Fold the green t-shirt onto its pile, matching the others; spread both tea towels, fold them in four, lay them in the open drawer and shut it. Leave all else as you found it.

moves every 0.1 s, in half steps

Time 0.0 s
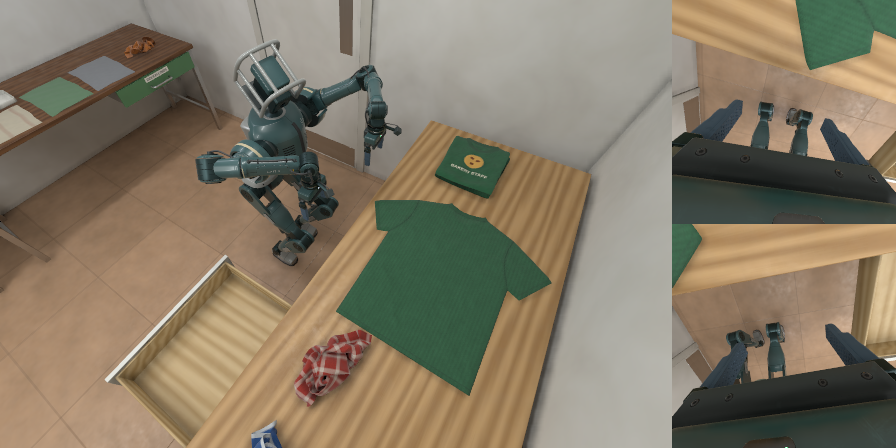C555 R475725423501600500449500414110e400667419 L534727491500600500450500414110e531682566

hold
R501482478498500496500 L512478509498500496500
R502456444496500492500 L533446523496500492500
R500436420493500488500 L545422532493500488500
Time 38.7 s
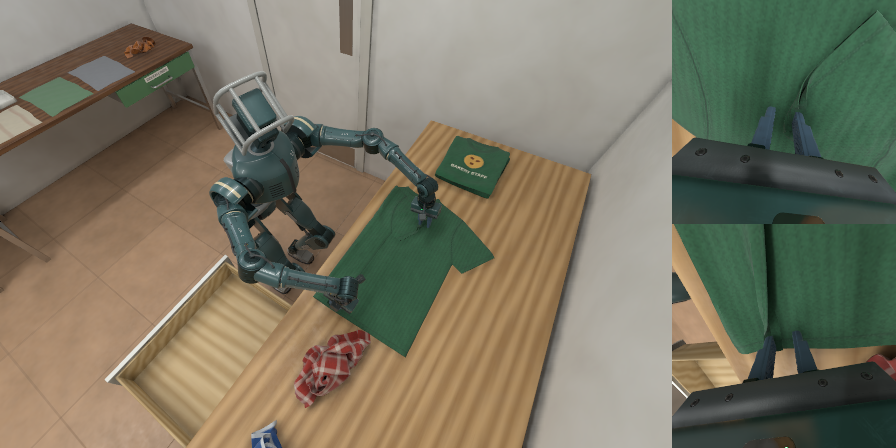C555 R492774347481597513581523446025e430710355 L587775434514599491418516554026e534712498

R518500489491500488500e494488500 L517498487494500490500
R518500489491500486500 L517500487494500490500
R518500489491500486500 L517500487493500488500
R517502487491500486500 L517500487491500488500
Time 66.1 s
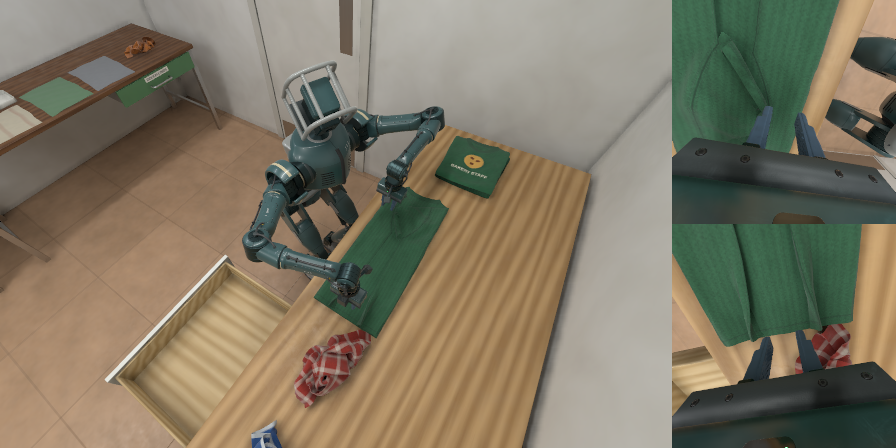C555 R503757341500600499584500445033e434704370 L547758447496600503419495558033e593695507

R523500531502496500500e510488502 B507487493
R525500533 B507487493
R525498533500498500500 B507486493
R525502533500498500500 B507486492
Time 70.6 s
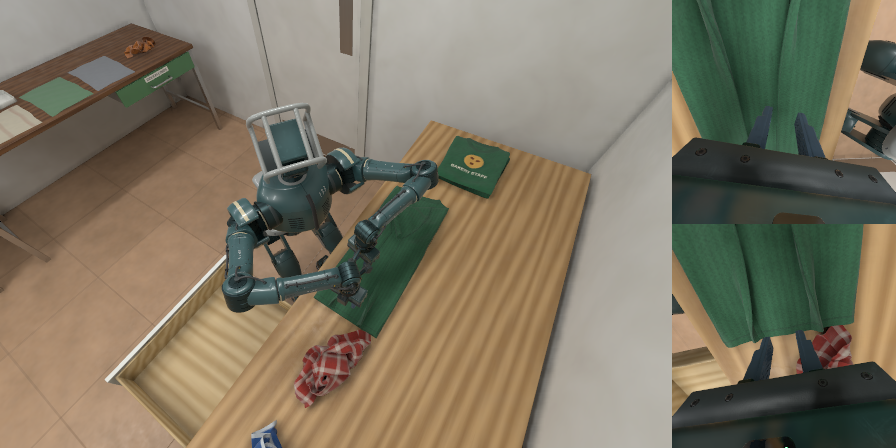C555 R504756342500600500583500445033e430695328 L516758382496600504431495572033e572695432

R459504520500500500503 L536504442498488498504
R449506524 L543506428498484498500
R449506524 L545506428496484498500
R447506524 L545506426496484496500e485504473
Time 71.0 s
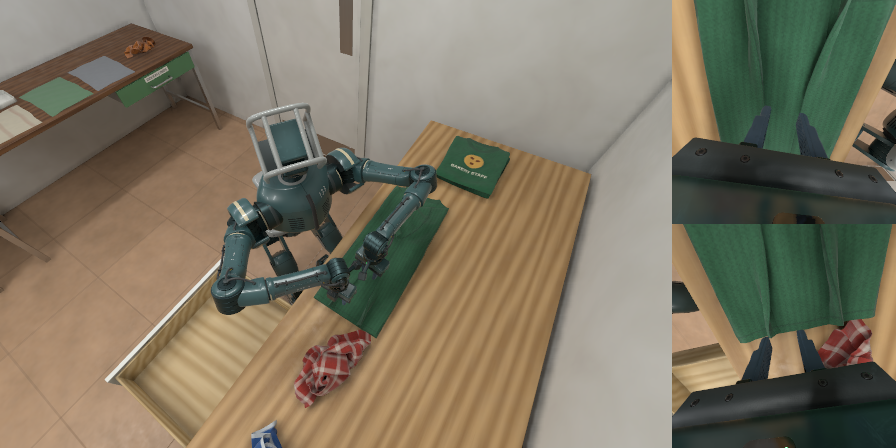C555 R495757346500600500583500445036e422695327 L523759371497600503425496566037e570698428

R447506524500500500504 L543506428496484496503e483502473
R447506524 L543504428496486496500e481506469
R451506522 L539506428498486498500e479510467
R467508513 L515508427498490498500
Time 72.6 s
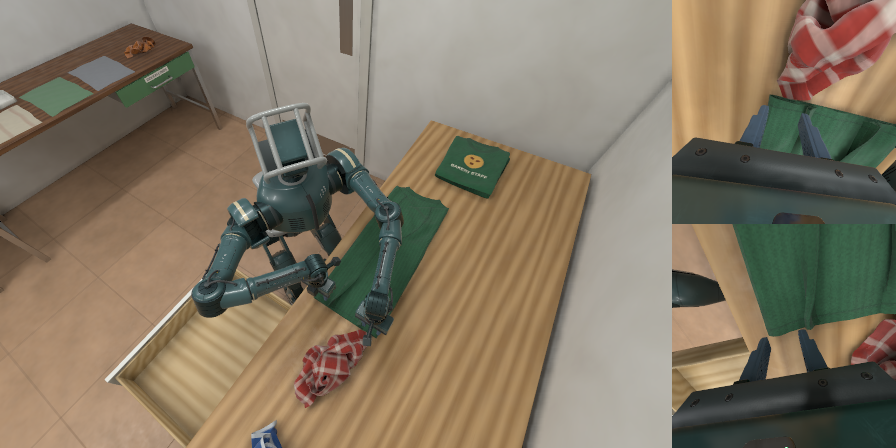C555 R479764353500600500583500445040e410696326 L522765324500600500416500555043e539707397

hold
hold
R502512500 L500512504
R504522502 L498522508500500500497
R504528504 L498530510
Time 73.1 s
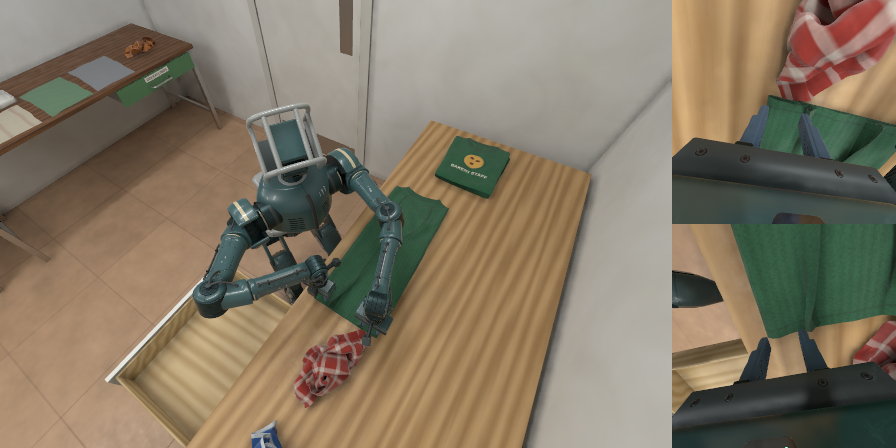C555 R479766353500600500583500445040e411697325 L522767324500600500416500555043e540708398

R504528504 L501528512
R504530504 L499530512
R504526504 L498526510
R502516502 L500518506
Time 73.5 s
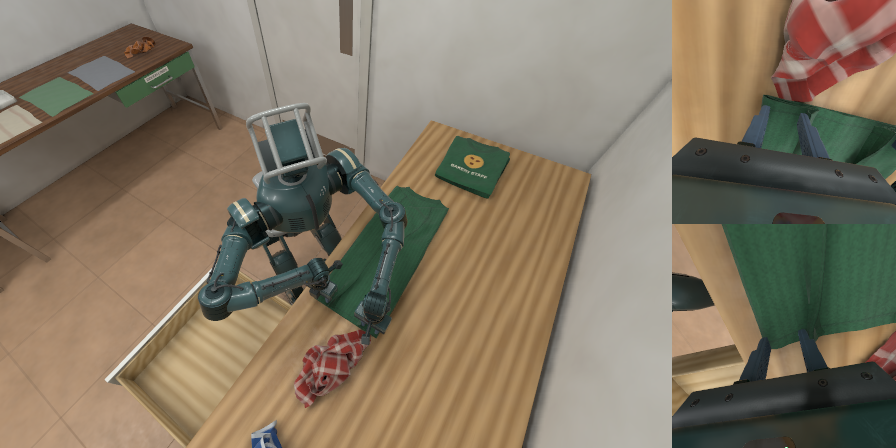C555 R480772354500600500583500445040e413700324 L522774327500600500416500555040e543710399

L500506502
hold
R500500500
hold
R500504500 L500502500
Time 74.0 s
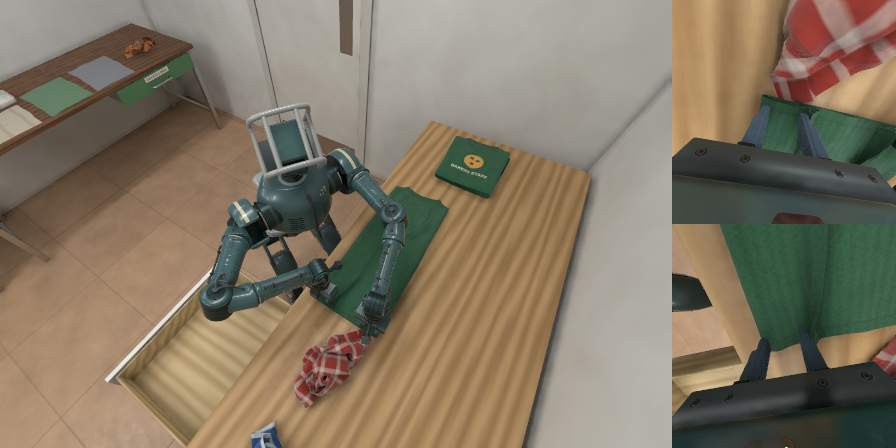C555 R480773354500600500583500445040e414700324 L522774327500600500416500555040e543711399

R500506500 L500506500
R500506500 L500508500
R500506500 L500508500
R500506500 L500506500
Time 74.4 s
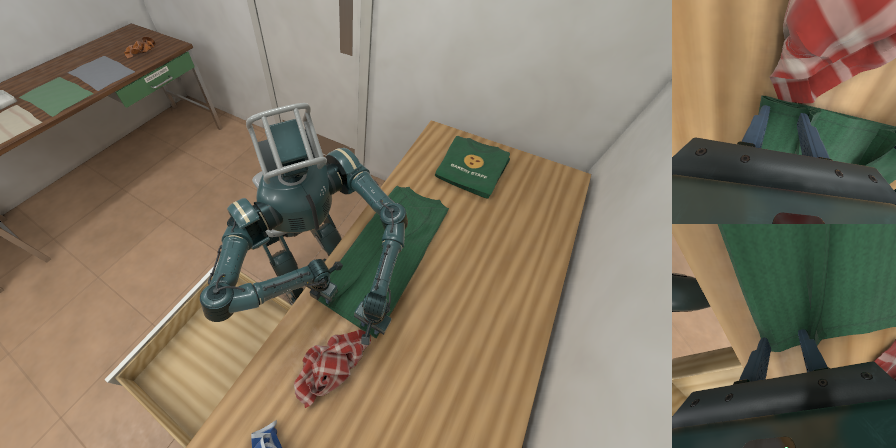C555 R480774354500600500583500445040e414701324 L522776327500600500416500555040e543711399

R500506500 L500508500
R500506500 L500508500
R500506502 L500508500
R500506502 L500508500
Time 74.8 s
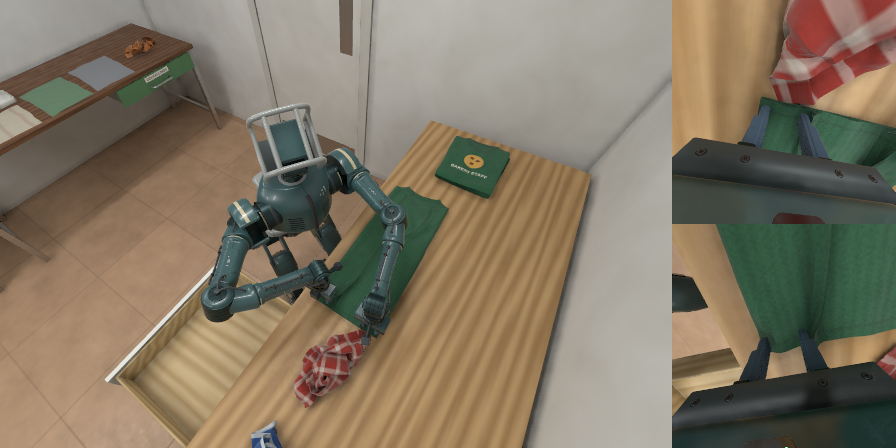C555 R480775354500600500583500445040e414702324 L522777327500600500416500555040e543712399

R500506500 L500508500
hold
hold
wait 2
R502502498500500500492 L500506502502500500493
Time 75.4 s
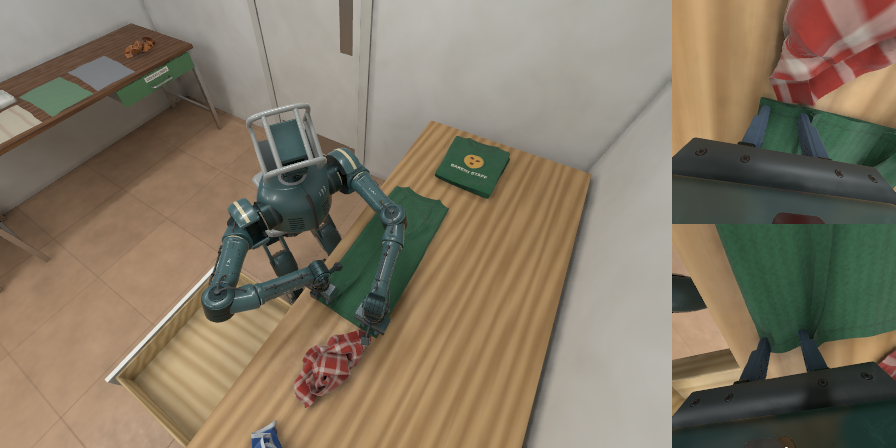C555 R480776354500600500583500445039e414702324 L522777327500600499416500555039e543712399

R504504498 L498506502
R504504498502500500490 L496508502500500500490
R504504498 L496508502
R502506498500500500493 L496506504500500500494
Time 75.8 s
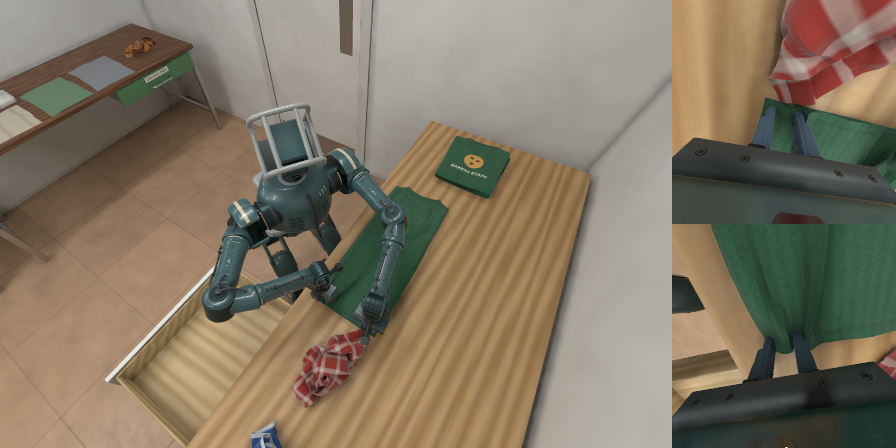C555 R481776354500600500583500445022e414702324 L521777327500600499416500555022e544712399

R504506498
R502506498500500500493 L496508502502502500492
R502506496 L496508502
R502506496502500500495 L494508504502500500495
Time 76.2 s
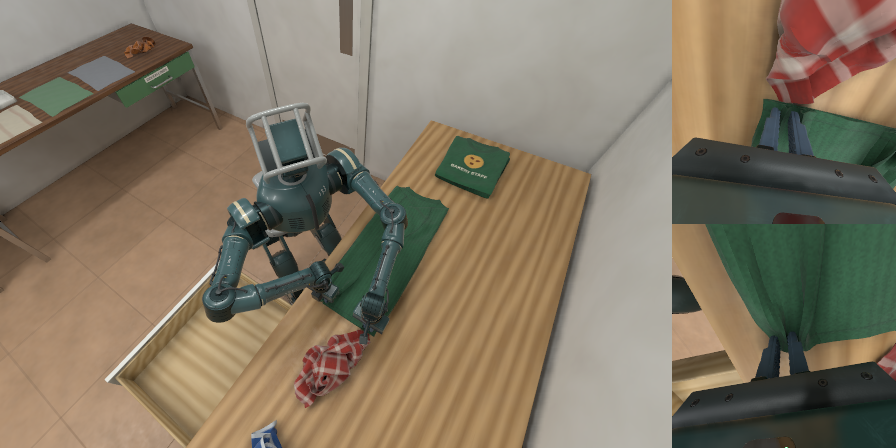C555 R482776353501600500583499445009e415702324 L521777328500600500417500555009e543712399

hold
R502506498 L496506502500500500495
R504506498 L496506502
R504506496 L496508502
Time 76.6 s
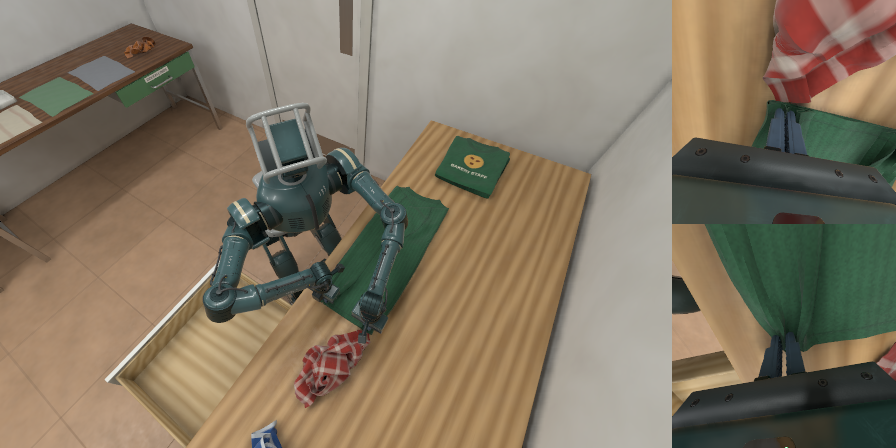C555 R482776353501600500583500445007e415703324 L520777328500600499417501555002e544712399

hold
hold
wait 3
R502492504 L502494506502500502500
R506478510 L507480512
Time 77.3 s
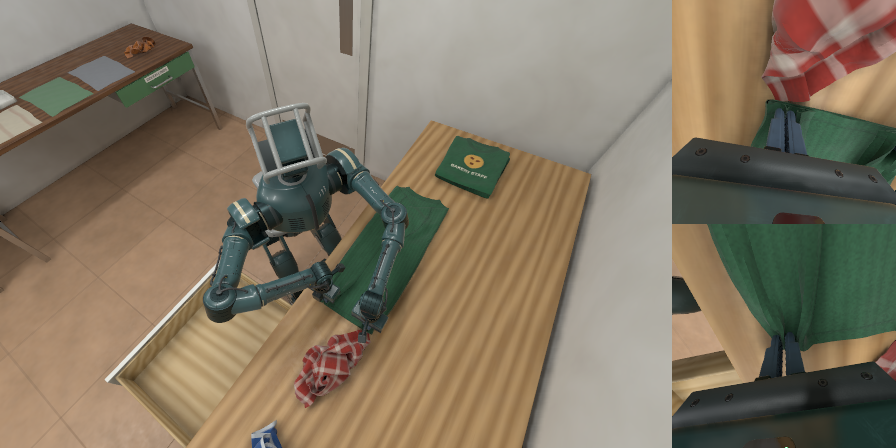C555 R482775353500600500583500445006e415702324 L520777329500600500416500555002e544712399

R509468514498500502495 L511468514
R509466514 L509464514
R507466514 L509464512502500500500
R507466512 L511464512
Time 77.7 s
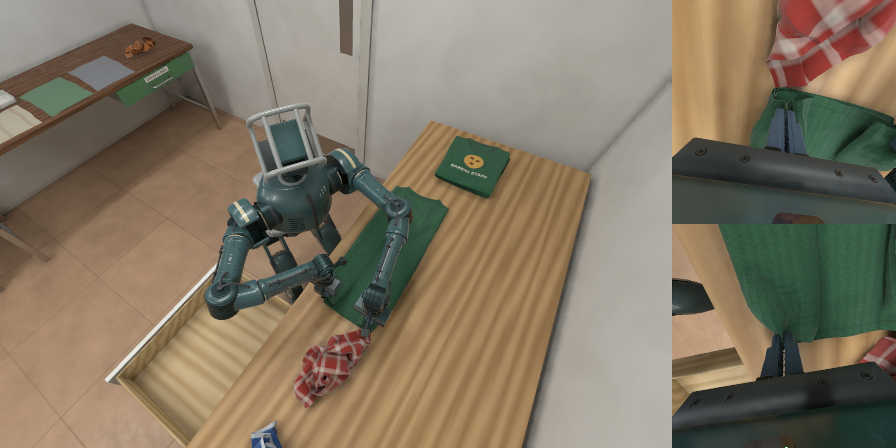C555 R484768356500600500583500444004e418699325 L522769331500600501416499555002e547708402

R507464512 L511464512
R509468512500498500500 L509468512
R504480508 L504480508
hold
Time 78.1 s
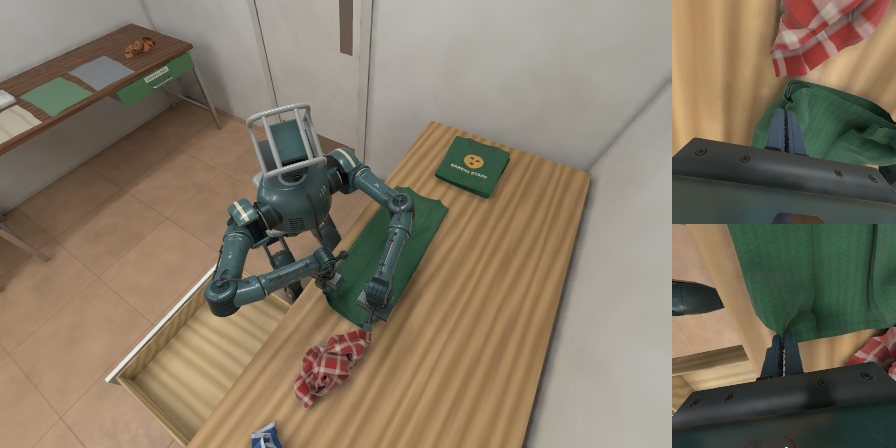C555 R485762358500600499584500445004e419696326 L523764333500600501416499555002e549705404

hold
hold
hold
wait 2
R504482510e506484506 L508482506e506484508
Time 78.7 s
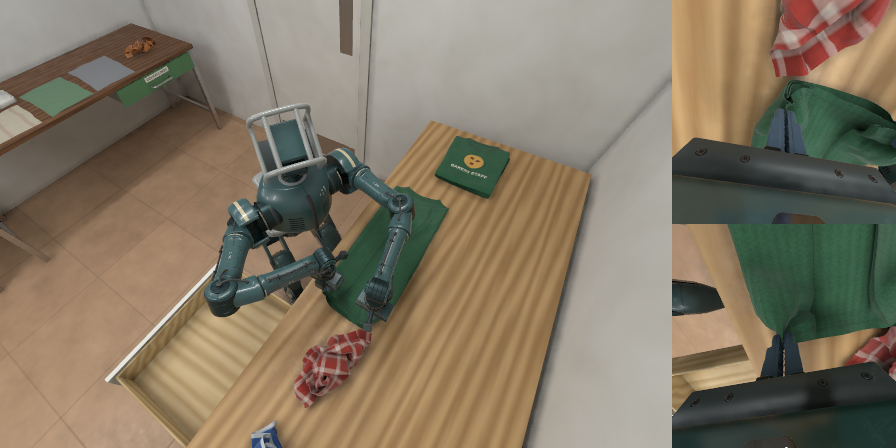C555 R485762358500600500584500445004e419696326 L523764333500600501416499555002e549705404

R509462518e510474510 L517462511500502500500e511474514
R511452522e513472511 L521450515e515472517
R511454522e512476509 L519454515e513476517
R511454522e513474511 L521452515
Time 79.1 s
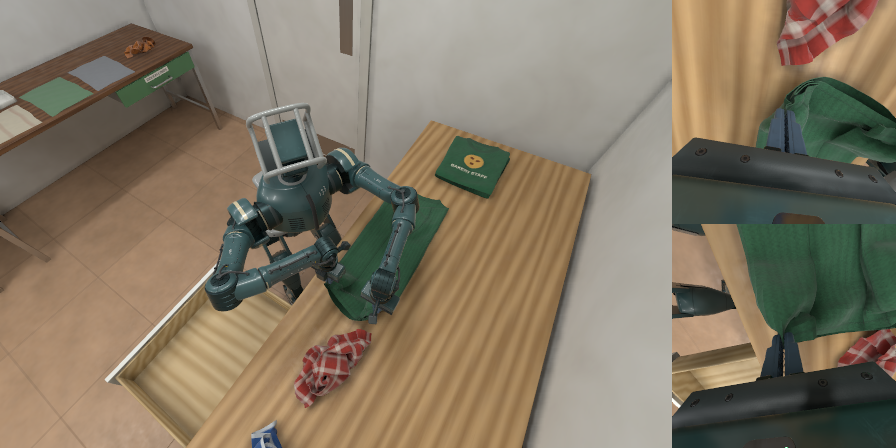C555 R487753363500600500584500445004e421691328 L528754336500600501417499556002e552700407

R511454524502502500500 L521452515
R511454522 L519452515
R511454522 L521454515
R513458523 L521458519
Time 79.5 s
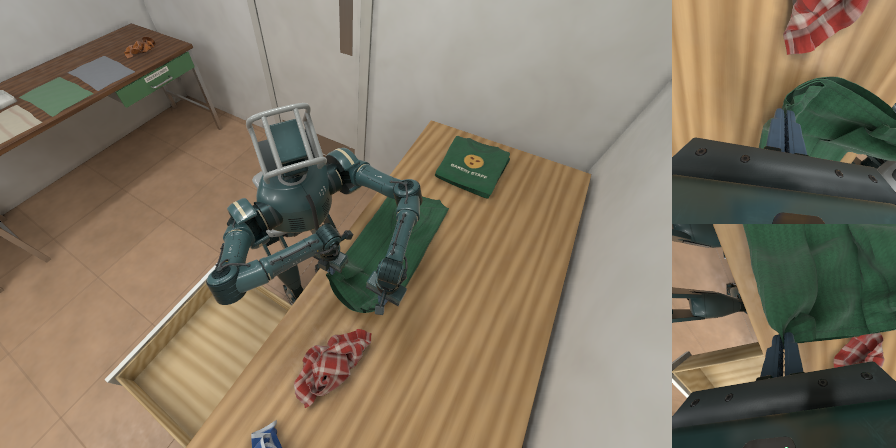C555 R490743367500600500583500445004e424686330 L532744339500600501417499556002e554695410

R515460527 L523460523
R517462529 L523460523
R517462529 L523460525
R517462527e521472519 L521462525e513478525
